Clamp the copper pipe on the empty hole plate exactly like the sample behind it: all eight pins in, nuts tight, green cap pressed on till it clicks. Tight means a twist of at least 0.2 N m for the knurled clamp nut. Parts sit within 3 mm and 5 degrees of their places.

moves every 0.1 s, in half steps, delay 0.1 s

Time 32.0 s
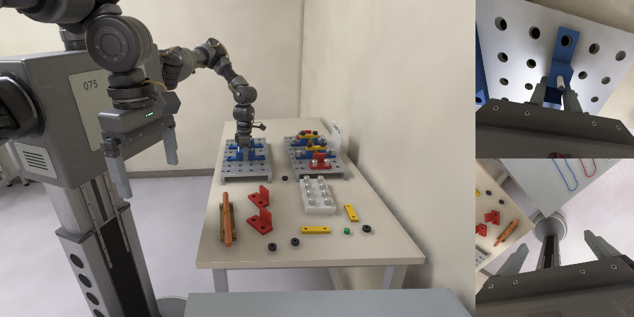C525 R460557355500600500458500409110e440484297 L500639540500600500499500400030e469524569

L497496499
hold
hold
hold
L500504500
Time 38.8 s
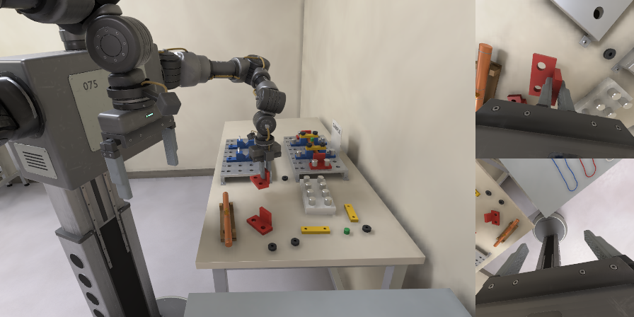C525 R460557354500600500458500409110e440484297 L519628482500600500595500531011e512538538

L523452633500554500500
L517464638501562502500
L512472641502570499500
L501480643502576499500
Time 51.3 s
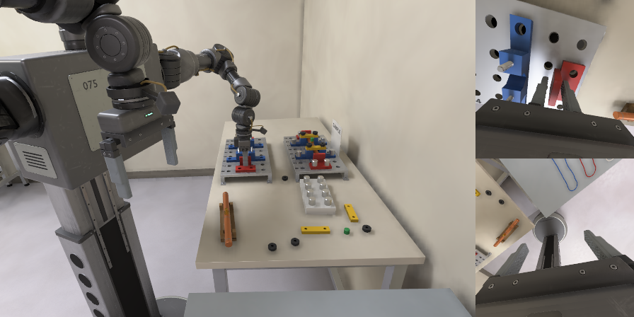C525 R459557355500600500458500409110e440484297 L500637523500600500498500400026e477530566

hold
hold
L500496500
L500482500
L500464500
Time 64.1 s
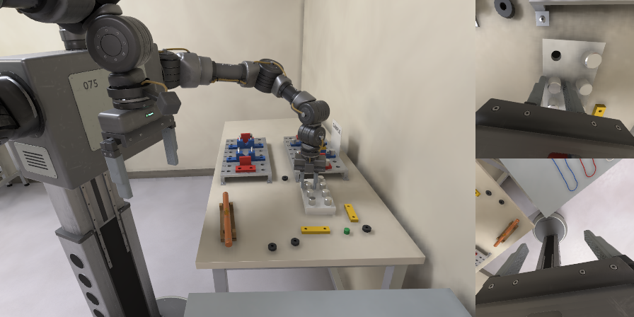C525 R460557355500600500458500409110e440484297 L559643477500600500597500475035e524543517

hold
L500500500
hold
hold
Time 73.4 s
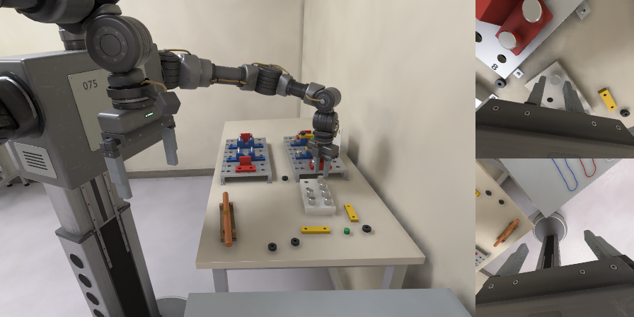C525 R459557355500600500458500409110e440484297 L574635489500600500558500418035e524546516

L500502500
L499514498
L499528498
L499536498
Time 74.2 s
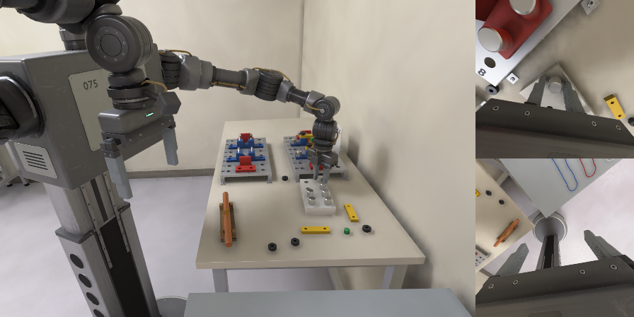C525 R460557355500600500458500409110e440484297 L573643489500600500558500418035e524550514

L499498498500500500465
hold
hold
hold
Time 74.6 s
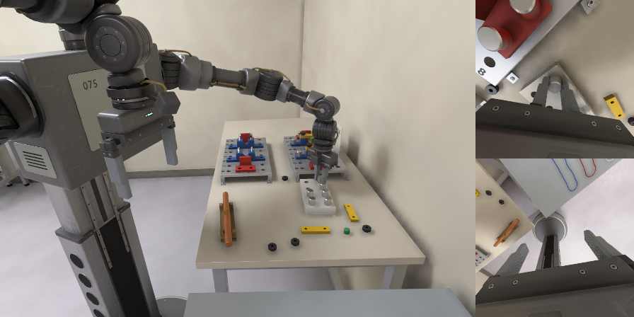C525 R459557355500600500458500409110e440484297 L573643489500600500558500418023e524550514

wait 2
L500480500
L500460500
L498444504
L489440512e493456533
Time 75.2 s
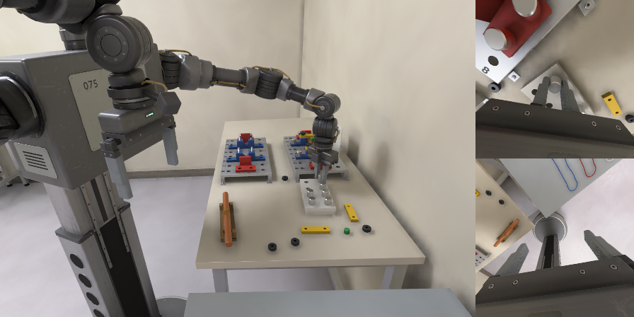C525 R460557355500600500458500409110e440484297 L574639489500600500558500418023e524548515

L468446538e477448563
L443460566500500500500e460452589
L420474593e437466608
L411480609e422474614
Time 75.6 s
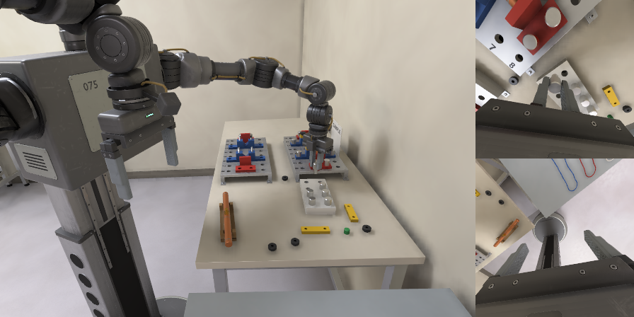C525 R460557354500600500458500409110e440484297 L568629496501600500558500418023e520539527

L410486617e411478609
L411490619e408478600
L420490618
L420494622
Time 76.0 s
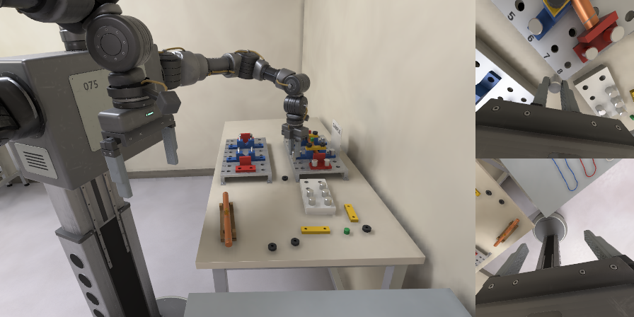C525 R460556355500600500458500409110e440484297 L550626519501600500558500418023e503534549

L424494627
L427496630
L430498630
L435502630
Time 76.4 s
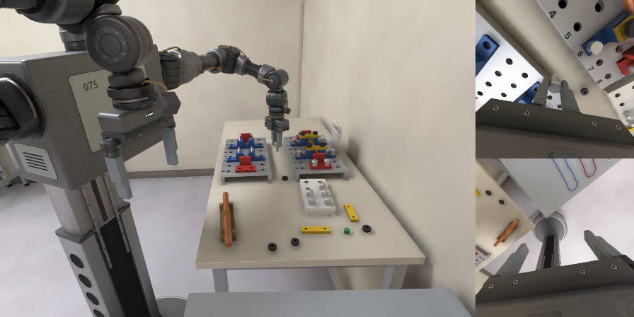C525 R460557355500600500458500409110e440484297 L535625544500600500558500418023e483530563

L442506622
L451512614
L464518586
L479522555
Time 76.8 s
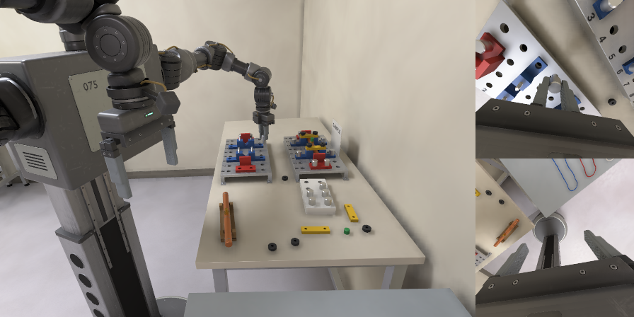C525 R459557355500600500458500409110e440484297 L522627570500600500558500418023e470526569

L492516524
hold
hold
L499496498
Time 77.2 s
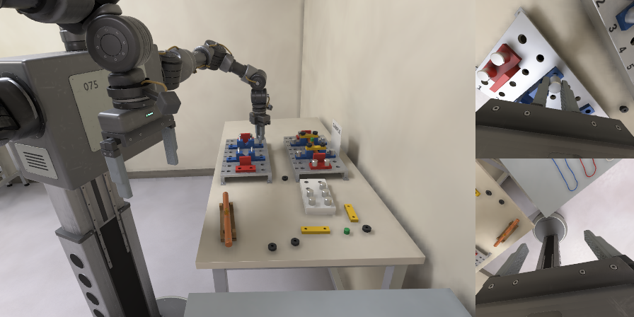C525 R460557355500600500458500409110e440484297 L520630577500600500558500418023e469526569

hold
L498502501
L500508500
L500510500
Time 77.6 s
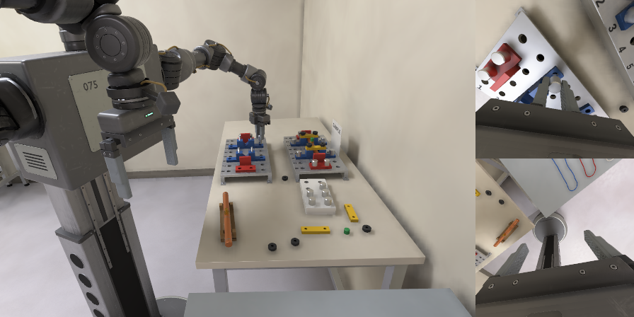C525 R459557355500600500458500409110e440484297 L519630577500600500558500418023e469526569

L499510498
L499510498
L499510498
L500510500
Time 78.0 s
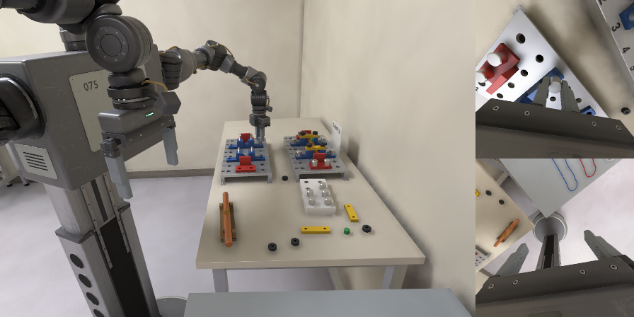C525 R460557355500600500458500409110e440484297 L519632577500600500558500418023e470526569

L500512500
L500512500
L500510500
L500510500
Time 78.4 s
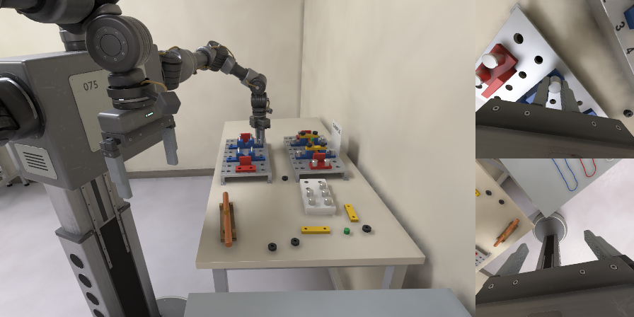C525 R460557355500600500458500409110e440484297 L519635577500600500558500418023e471527568

L500512500
hold
hold
hold
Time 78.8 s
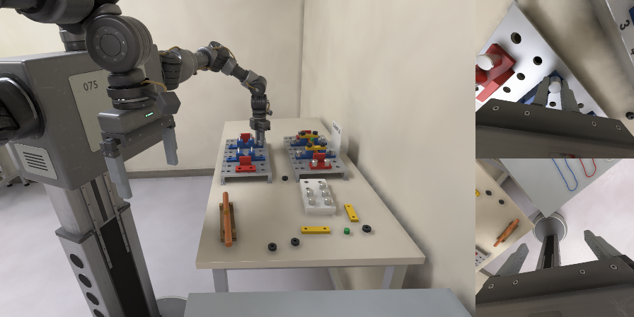C525 R460557355500600500458500409110e440484297 L519637577500600500558500418023e472528568

L500500500500500500515
L500500500500500500509
hold
hold
L498492501
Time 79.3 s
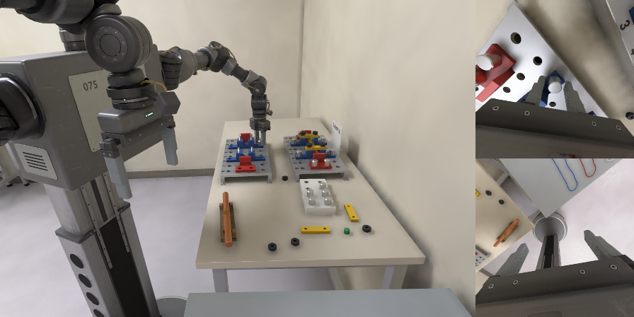C525 R459557355500600500458500409110e440484297 L519637577500600500558500418037e472528568

L498476501
L501462494
L508456483
L520464461
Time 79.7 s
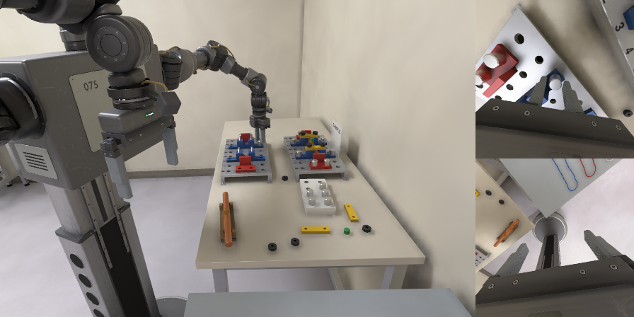C525 R460557355500600500458500409110e440484297 L519633577500600500558500418032e470526569

L537476432500500500503
L551490404
L562496387
L565500380
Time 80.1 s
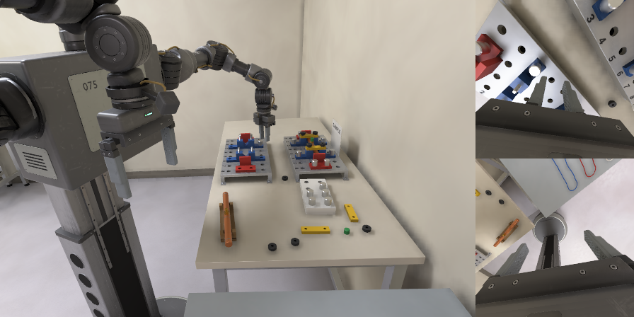C525 R459556355500600500458500409110e440484297 L526627564500600500558500418032e473527568

L564500379
L563500377
L562502380e585520447
L564502379
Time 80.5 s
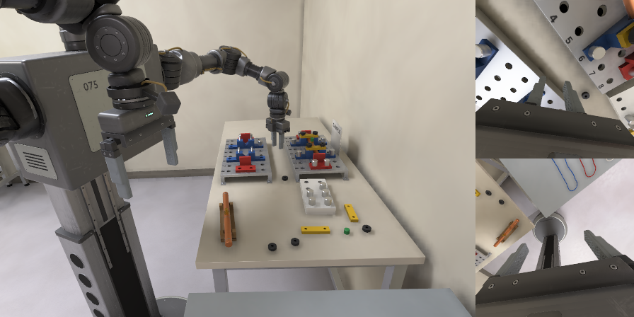C525 R460557355500600500458500409110e440484297 L537627543500600500558500418035e488532560

L567502377
L565504380
L564506379
L562508380
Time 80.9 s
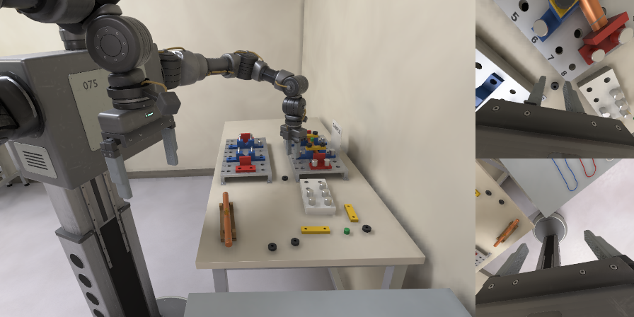C525 R460557355500600500458500409110e440484297 L551628518500600500558500418035e506536546

L564510379
L561512385e566512394
L557516390
L547520411
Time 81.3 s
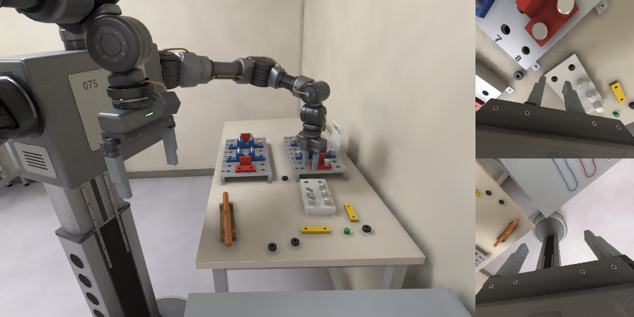C525 R459557355500600500458500409110e440484297 L565630490500600500558500418035e521540525

L530524440
L517522467
L507512488
hold
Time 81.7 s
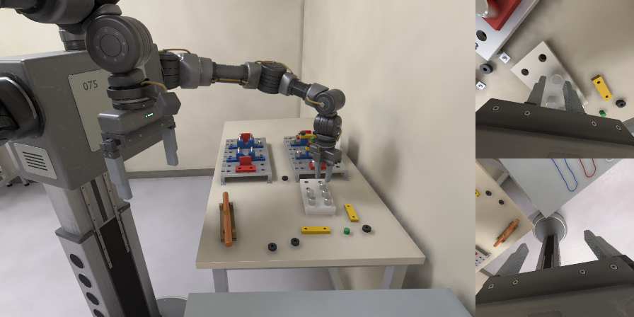C525 R460557354500600500458500409110e440484297 L572635477500600500558500418035e527543510

hold
hold
L499514498
L499530498
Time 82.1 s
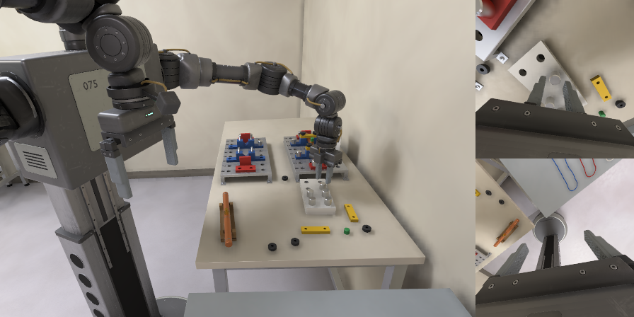C525 R460557355500600500458500409110e440484297 L572635476500600500558500418035e527544509

L497538499
L500536500
L501522502
L500508500
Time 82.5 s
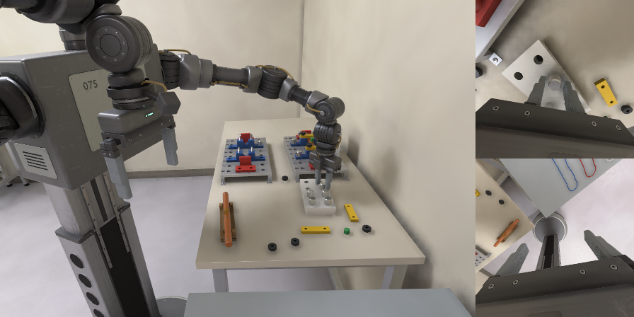C525 R460557355500600500458500409110e440484297 L572642476500600500558500418035e527547507

hold
L497500499500500500465
hold
hold
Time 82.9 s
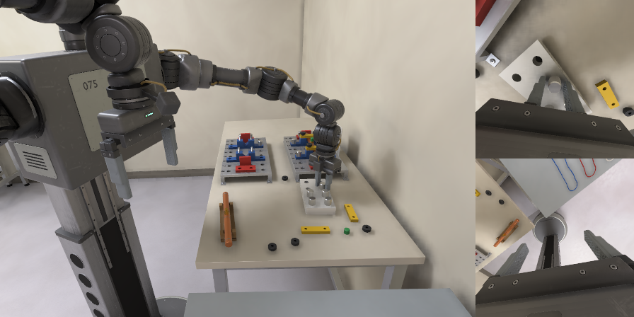C525 R460557354500600500458500409110e440484297 L572643476500600500558500418035e527548507

hold
hold
hold
L500482500
L501462502
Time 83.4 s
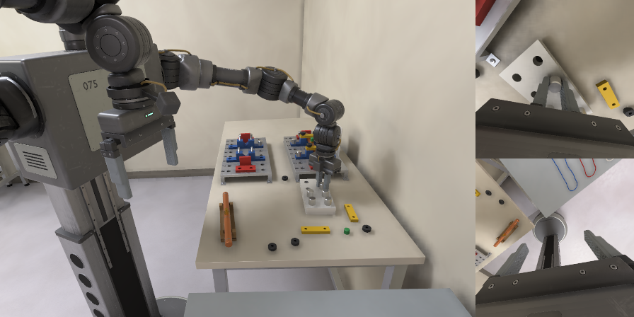C525 R460557355500600500458500409110e440484297 L572643476500600500558500418023e527548507

L499446506
L490444514
L472452540
L453460570e468464586
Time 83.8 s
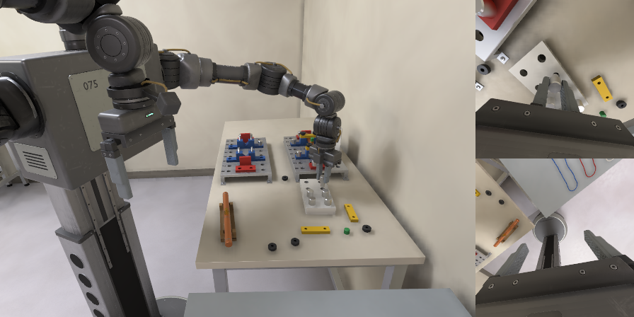C525 R460557354500600500458500409110e440484297 L572634477500600500558500418023e527543511

L433468597e450460610
L422470607e436468614
L415472611e423476616
L414472610e415478607
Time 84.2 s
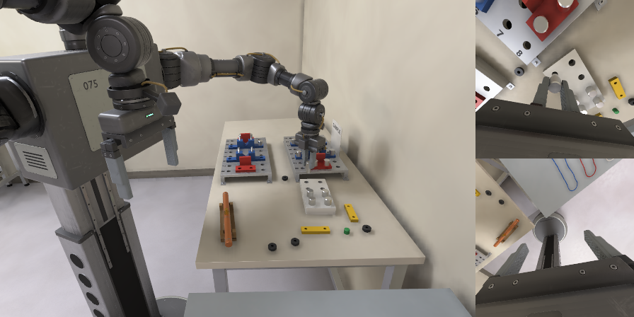C525 R460557354500600500458500409110e440484297 L562628492501600500558500418023e517536532

L412476606e408480600
L414472605
L409478606
L409476606
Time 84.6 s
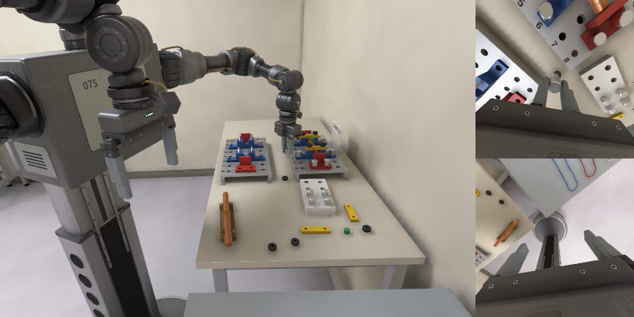C525 R460557355500600500458500409110e440484297 L542622517500600500558500418023e498532553

L406478605
L405478603
L403480600
L402484598e380460536
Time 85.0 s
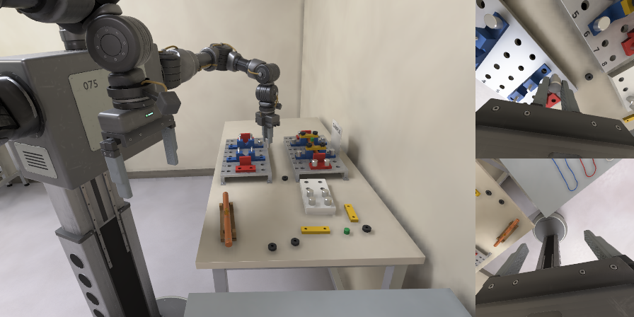C525 R460557355500600500458500409110e440484297 L526618536500600500558500418023e474527567

L399490598e385454526
L399496598e388458516
L395508596e391468510
L399520591e406480502
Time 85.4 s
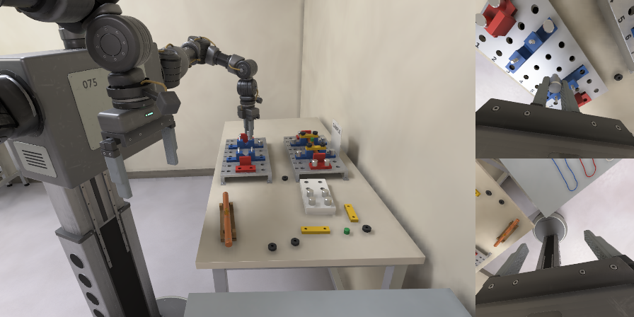C525 R460557355500600500458500409110e440484297 L503615559500600500558500418023e450519573

L410540578e426494501
L428556562e457510500
L456560539e484518501
L479550519e498522501
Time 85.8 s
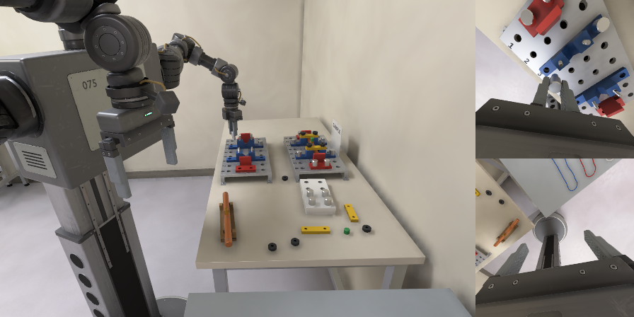C525 R459556355500600500458500409110e440484297 L485623575500600500558500418023e435517574

L495526503e506512501
hold
L499498498
hold
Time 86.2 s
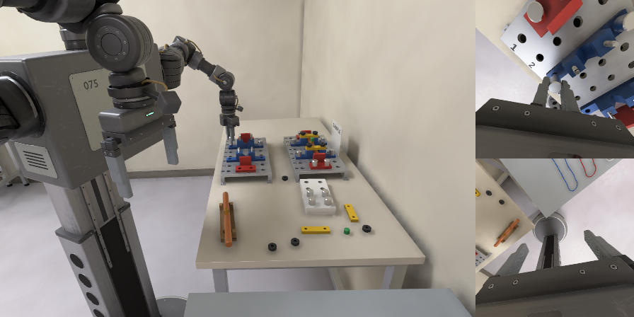C525 R460556355500600500458500409110e440484297 L482630577500600500558500418023e435520574

hold
L500500500
L500506500
L500510500
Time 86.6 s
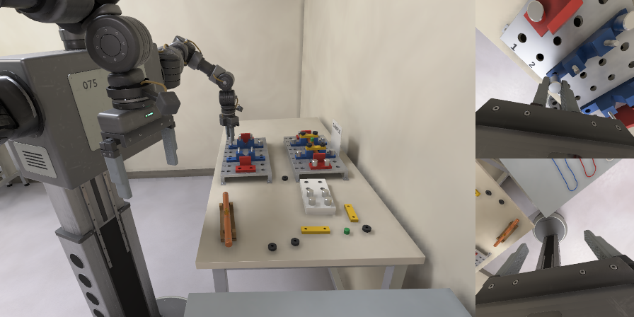C525 R460557355500600500458500409110e440484297 L482630577500600500558500418023e435520574

L500510500
L502510499
L500512500
L500512500
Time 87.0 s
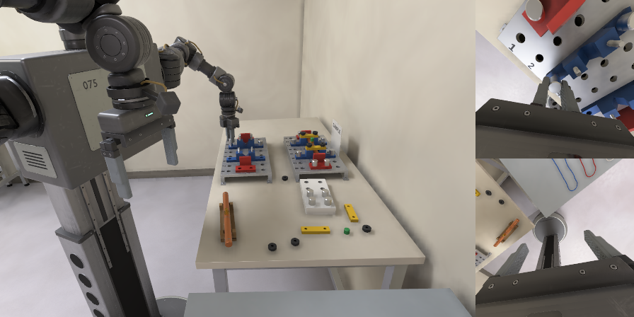C525 R459557355500600500458500409110e440484297 L482632577500600500558500418023e436521574

L500510500
L500510500
L500510500
L500510500
